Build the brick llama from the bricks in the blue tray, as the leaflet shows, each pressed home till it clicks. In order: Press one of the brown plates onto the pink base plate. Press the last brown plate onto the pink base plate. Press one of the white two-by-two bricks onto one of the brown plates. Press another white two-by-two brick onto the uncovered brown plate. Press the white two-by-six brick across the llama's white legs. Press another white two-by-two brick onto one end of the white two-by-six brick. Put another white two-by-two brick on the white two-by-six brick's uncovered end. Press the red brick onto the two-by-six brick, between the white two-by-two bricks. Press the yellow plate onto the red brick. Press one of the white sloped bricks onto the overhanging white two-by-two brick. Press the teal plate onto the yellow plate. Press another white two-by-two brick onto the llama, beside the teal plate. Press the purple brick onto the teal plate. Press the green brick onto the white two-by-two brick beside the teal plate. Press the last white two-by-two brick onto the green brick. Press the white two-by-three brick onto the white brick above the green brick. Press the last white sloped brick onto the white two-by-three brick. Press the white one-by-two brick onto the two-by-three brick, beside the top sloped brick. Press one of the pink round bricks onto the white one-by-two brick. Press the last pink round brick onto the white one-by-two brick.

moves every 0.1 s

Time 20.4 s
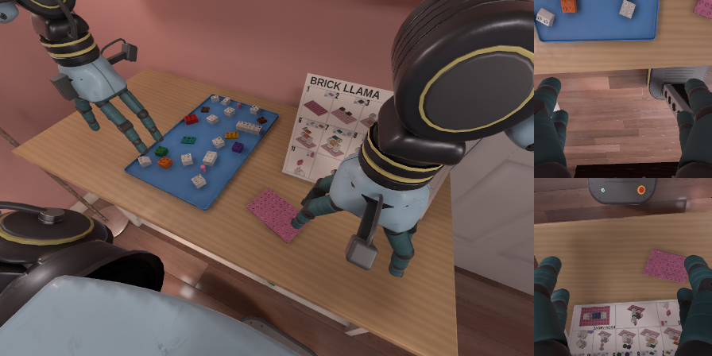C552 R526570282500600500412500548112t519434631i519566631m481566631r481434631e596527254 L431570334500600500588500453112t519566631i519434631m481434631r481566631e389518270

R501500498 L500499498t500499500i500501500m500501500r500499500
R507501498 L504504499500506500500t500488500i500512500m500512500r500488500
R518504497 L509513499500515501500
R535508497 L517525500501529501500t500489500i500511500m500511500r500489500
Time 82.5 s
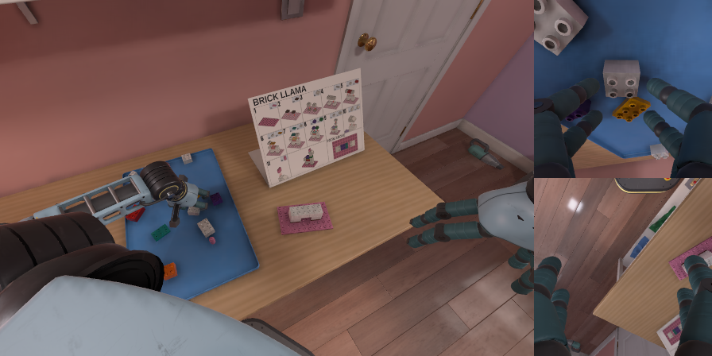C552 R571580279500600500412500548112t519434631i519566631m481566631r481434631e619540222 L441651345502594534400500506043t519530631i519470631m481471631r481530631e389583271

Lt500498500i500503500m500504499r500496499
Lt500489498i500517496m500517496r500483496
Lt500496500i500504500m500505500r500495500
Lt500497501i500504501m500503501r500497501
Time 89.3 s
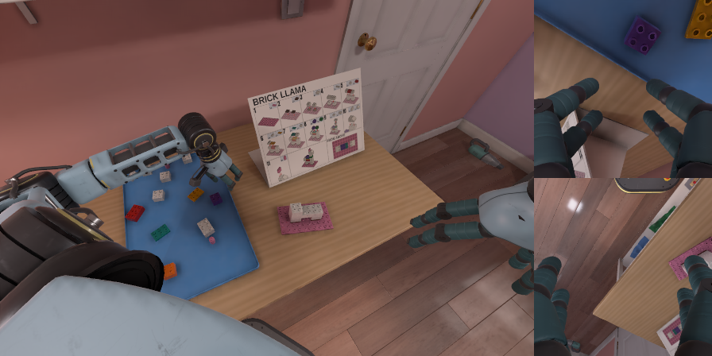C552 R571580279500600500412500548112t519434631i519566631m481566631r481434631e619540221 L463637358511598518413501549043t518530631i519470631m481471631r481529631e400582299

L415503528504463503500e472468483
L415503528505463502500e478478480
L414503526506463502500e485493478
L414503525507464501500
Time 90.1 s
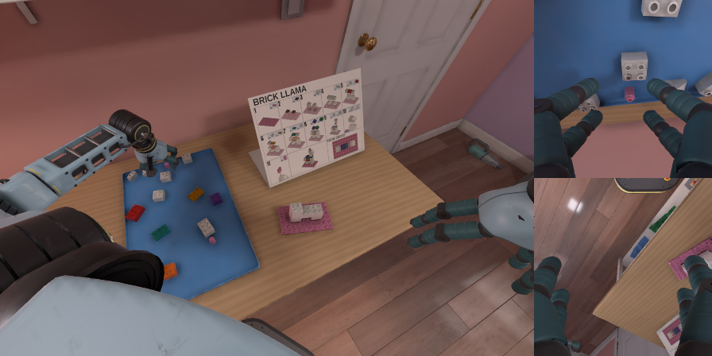C552 R571580279500600500412500548112t519434631i519566631m481566631r481434631e619540221 L411641375492595531404500474044t518530632i519470631m481471631r481530631e391578286

L480512504503491501500
hold
hold
hold
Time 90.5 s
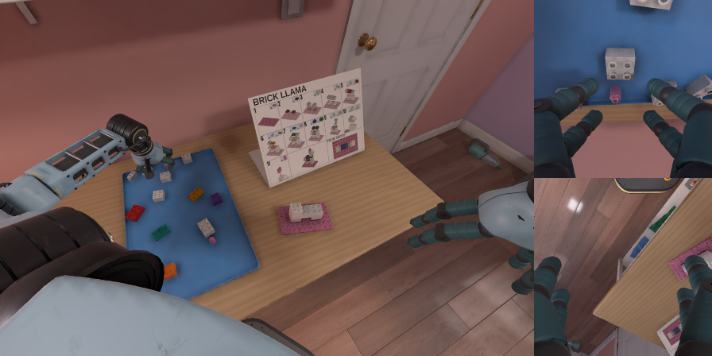C552 R571580279500600500412500548112t519434631i519566631m481566631r481434631e619540221 L407643376490594533405500469044t518530632i519470631m481471631r481530631e391579285

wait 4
L501499498
hold
hold
hold
L502508499
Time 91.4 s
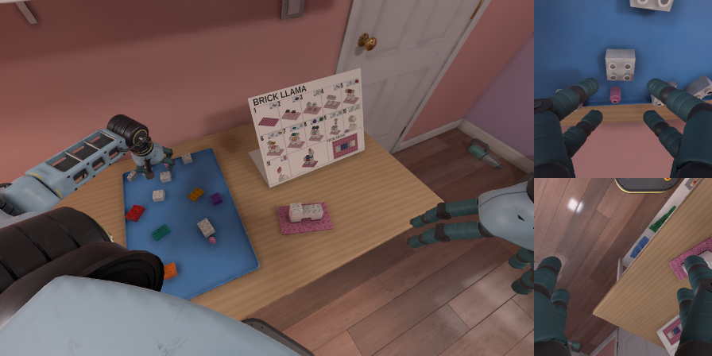C552 R571580279500600500412500548112t519434631i519566631m481566631r481434631e619540221 L407643376489594533405500469044t518530632i519470631m481471631r481530631e391579285

L503516500500501500500
L503522500
L502521499
L501516499
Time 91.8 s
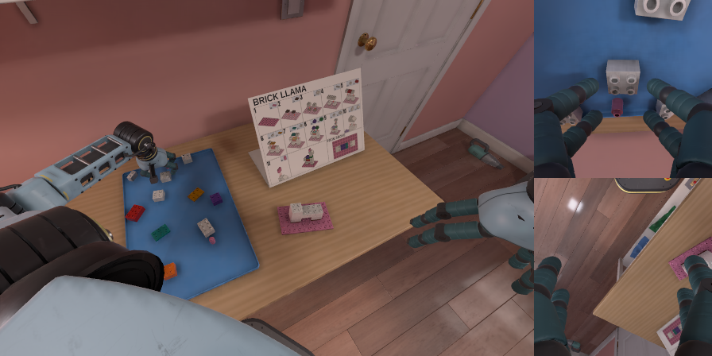C552 R571580279500600500412500548112t519434631i519566631m481566631r481434631e619540221 L408650376490594532405500469044t518530632i519470631m481471631r481530631e393581286

L500510499t500493500i500505501m500506500r500494500
Lt500489500i500511501m500511500r500489500
Lt500497499i500504500m500504499r500495499
Lt500488496i500518495m500518495r500482494
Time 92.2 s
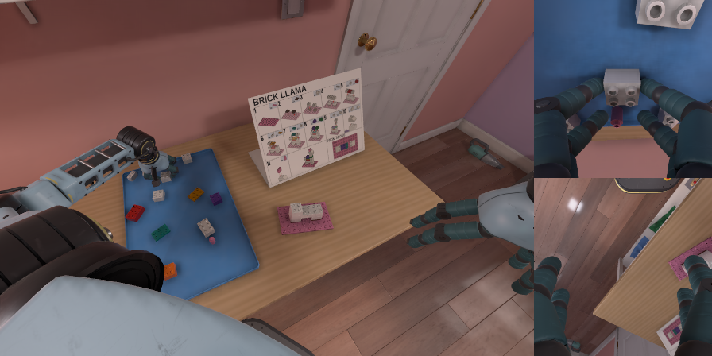C552 R571580279500600500412500548112t519434631i519566631m481566631r481434631e619540221 L408653376490594533405500470030t518522631i519476632m481478631r481522631e393582287

Lt500495499i500506499m500505499r500495499
Lt500486496i500518494m500517494r500483494
Lt500479492i500531486m500524489r500476489
Lt500476489i500537481m500527485r500473485
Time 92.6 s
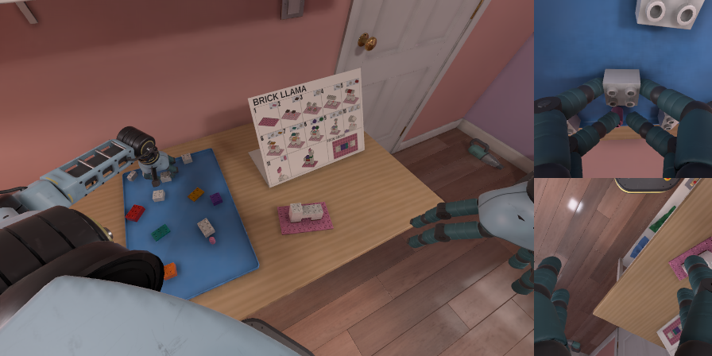C552 R571580279500600500412500548112t519434631i519566631m481566631r481434631e619540221 L408653376490594533405500470026t518520630i519478631m481493626r481507626e393582287

L501497498i500538480
L501485498t501476488i500539477m500520487r500480487
L505472497500502500500t501476489i500540477
L526466493498510501500e493483503
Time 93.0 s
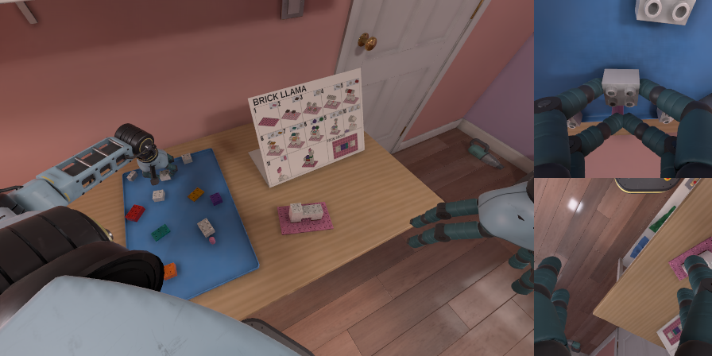C552 R571580279500600500412500548112t519434631i519566631m481566631r481434631e619540221 L409649376490594533405500470025t519519630i519478631m481495625r481505625e392581286

L552469487495519501500
L573477481494527502500
L584485478493531501500
L588490476493533500500
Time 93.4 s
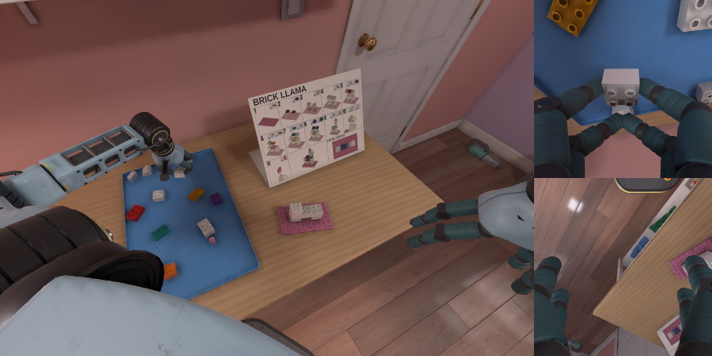C552 R571580279500600500412500548112t519434631i519566631m481566631r481434631e619540222 L429641371496596529400497496025t519519630i519478631m481495625r481505625e392576291

L588492475494533500500
L588491474495533499500
L589491474496534498500
L590491473497534497500
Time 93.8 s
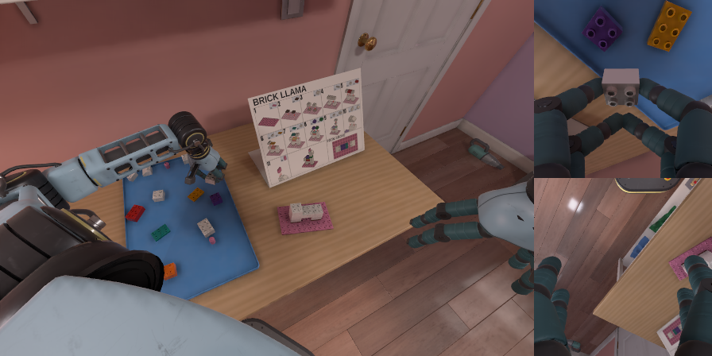C552 R571580279500600500412500548112t519434631i519566631m481566631r481434631e619540221 L455639364504597523404497529025t519519630i519478631m481495625r481505625e400581299

L590491473498534497500
L589490473499534497500
L589490473500534496500
L588490472501534496500
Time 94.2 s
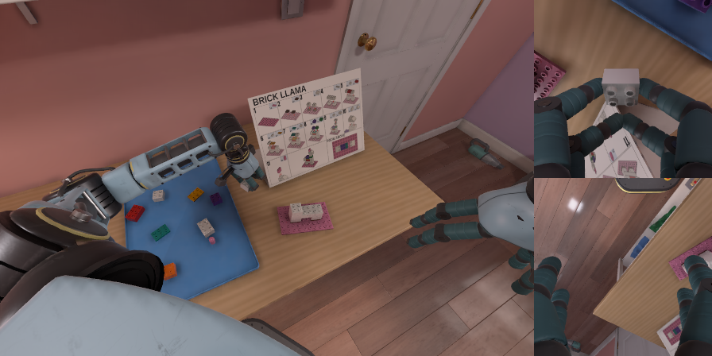C552 R571580279500600500412500548112t519434631i519566631m481566631r481434631e619540221 L489636354516597516426501567025t519519630i519478631m481495625r481505625e415592306

L587490471501533495500
L586490471502533495500t499476489i501540476
L585491471503533494500
L582492471504532494500
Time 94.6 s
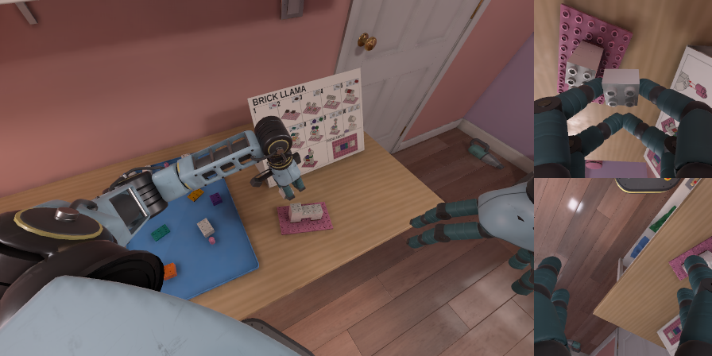C552 R571580279500600500412500548112t519434631i519566631m481566631r481434631e619540221 L518633344525596509457502590025t518519630i519478631m481495625r481505625e435596312

L576495473504530494500
L556503479504522495500i501540476
L535511487503514496500
L515512494
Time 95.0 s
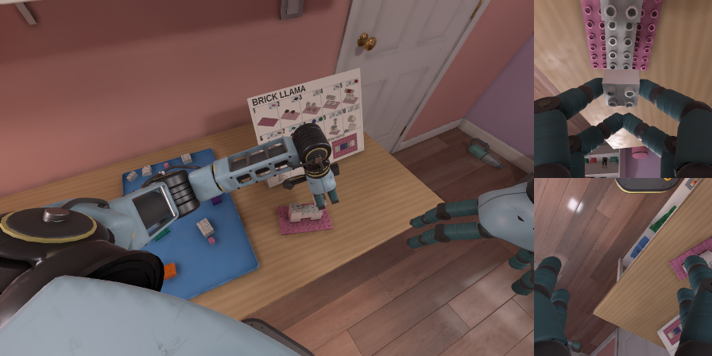C552 R571580279500600500412500548112t519434631i519566631m481566631r481434631e618540221 L540634337532595505484500599024t518519630i519478631m481495625r481505625e450597313

hold
L500503499
L500501499500500499500
hold
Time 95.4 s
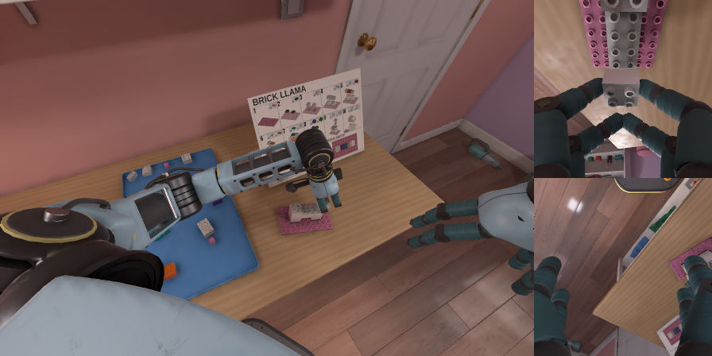C552 R571580279500600500412500548112t519434631i519566631m481566631r481434631e619540221 L541636337534594505486500599024t518519630i519478631m481495625r481505625e451597313

hold
L499505500498501498500
L499511501497501497500
L499513501
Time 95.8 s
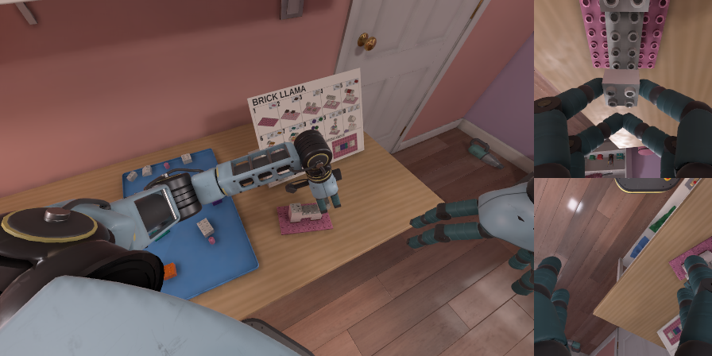C552 R571580279500600500412500548112t519434631i519566631m481566631r481434631e619540221 L541637337535594503487502599024t518519630i519478631m481495625r481505625e450598312

L499510501
L500506500
L500504500
L501502499
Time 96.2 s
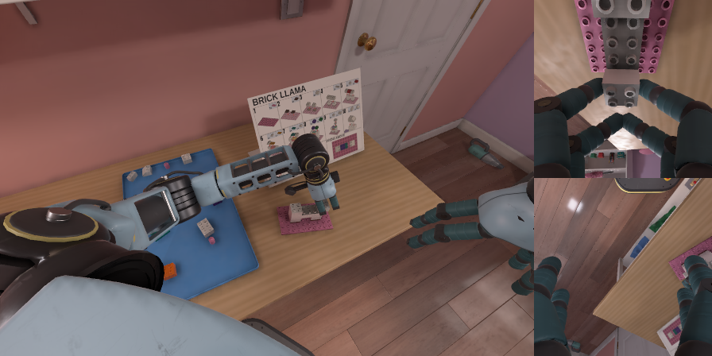C552 R571580279500600500412500548112t519434631i519566631m481566631r481434631e619540221 L542640337536593502487503599024t518519630i519478631m481495625r481505625e450599311

L501501498
L500500499
L500500500
L500500500
